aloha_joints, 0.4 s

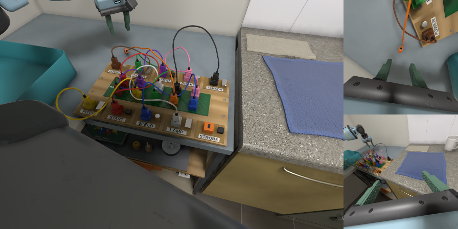R joints 96 110 -57 127 -31 41 -52, 413 -353 1100, 59 70 -40, 77 -64 1, 110. L joints 133 52 -100 71 83 -91 -101, 616 473 971, 12 22 -97, -87 49 1, 48. Torso joints 373. Base. Head 28 55. Camera 190 34 1263, 51 27 -82, 47 -88 0
[2.317, 0.913, -1.738, 1.248, 1.451, -1.589, -1.771, 0.43, 1.678, 1.925, -0.990, 2.212, -0.544, 0.714, -0.904, 1.00, 0.373, 0.000, 0.000, 0.000, 0.489, 0.960]

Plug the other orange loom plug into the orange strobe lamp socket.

[2.250, 0.944, -1.761, 1.328, 1.363, -1.485, -1.749, 0.43, 1.678, 1.925, -0.986, 2.212, -0.544, 0.716, -0.901, 1.00, 0.372, 0.000, 0.000, 0.000, 0.489, 0.960]
